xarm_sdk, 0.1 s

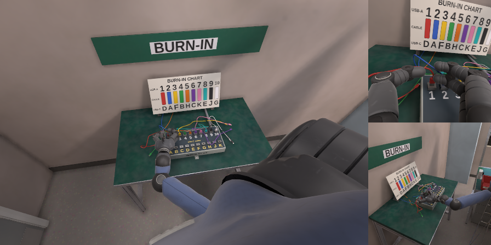R 695 -316 110, 79 -52 -31, -53 -85 8, 16, tips 0 -20 159, 15 19 160, -15 19 160. Base. Head -35 50. Camera 116 -49 952, 52 -37 -77, -57 -82 0
arm.set_servo_cartesian([694.9, -315.9, 109.5, 165.9, -71.6, -18.6])
arm.set_gripper_position(92)
arm.move_thumb(0.0, -20.3, 158.7)
arm.move_index(15.2, 18.6, 160.1)
arm.move_middle(-15.2, 18.6, 159.9)
base.move(0.0, 0.0, 0.0)
head.move(-34.9, 50.1)

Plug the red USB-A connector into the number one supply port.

arm.set_servo_cartesian([694.7, -314.8, 108.0, 165.8, -71.6, -18.5])
arm.move_thumb(0.0, -20.5, 158.8)
arm.move_index(15.2, 19.2, 159.8)
arm.move_middle(-15.2, 19.0, 159.5)
head.move(-34.8, 50.0)
